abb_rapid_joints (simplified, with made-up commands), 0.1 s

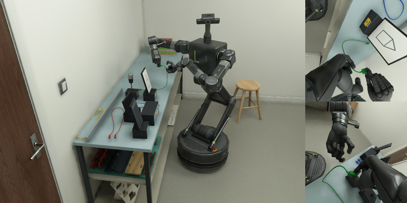R joints 77 85 -52 126 113 -76 -14, 321 -277 266, -6 -2 -100, 52 85 -5, 0, tips 16 35 123, 17 55 125, 6 45 63, -10 43 56, -22 42 51. L joints 71 12 -79 126 -135 48 43, 290 -218 269, 20 -96 20, 11 23 97, 19, tips 17 -23 106, 17 -71 107, 6 -44 74, -10 -40 66, -21 -39 60. Torso joints 286. Base. Camera 1840 1257 1078, -60 -64 -47, -71 70 -5
T_ROB_R: MoveAbsJ [76.9,84.7,-52.0,126.3,113.2,-76.4,-14.4], v10, fine, tool0;
T_ROB_R: g_MoveTo 0.0;
T_ROB_R: Set_thumb [15.8,35.4,123.3];
T_ROB_R: Set_index [17.0,54.7,124.7];
T_ROB_R: Set_middle [6.2,45.0,62.9];
T_ROB_R: Set_ring [-9.9,43.0,55.9];
T_ROB_R: Set_little [-21.8,41.7,50.8];
T_ROB_L: MoveAbsJ [71.2,12.2,-79.1,125.7,-135.3,48.3,42.7], v10, fine, tool0;
T_ROB_L: g_MoveTo 19.0;
T_ROB_L: Set_thumb [17.1,-23.0,106.0];
T_ROB_L: Set_index [17.3,-70.5,107.2];
T_ROB_L: Set_middle [6.1,-43.5,74.2];
T_ROB_L: Set_ring [-9.9,-40.2,66.3];
T_ROB_L: Set_little [-21.5,-39.2,59.6];
Set_torso [286.2];
Set_base [0.0,0.0,0.0];

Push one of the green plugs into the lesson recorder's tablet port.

T_ROB_R: MoveAbsJ [81.5,83.1,-55.4,127.7,112.2,-76.3,-10.0], v200, fine, tool0;
T_ROB_R: g_MoveTo 0.6;
T_ROB_R: Set_thumb [20.9,63.3,110.3];
T_ROB_R: Set_index [21.8,28.7,110.7];
T_ROB_R: Set_middle [6.2,45.0,62.7];
T_ROB_R: Set_ring [-10.0,43.2,55.8];
T_ROB_R: Set_little [-21.4,41.7,50.7];
T_ROB_L: MoveAbsJ [76.9,9.5,-79.9,124.1,-131.1,55.0,42.8], v300, fine, tool0;
T_ROB_L: g_MoveTo 19.1;
T_ROB_L: Set_thumb [17.1,-22.8,106.0];
T_ROB_L: Set_middle [6.0,-43.3,74.5];
T_ROB_L: Set_ring [-10.0,-41.0,66.1];
T_ROB_L: Set_little [-21.2,-39.2,59.9];
Set_base [0.1,0.2,0.0];
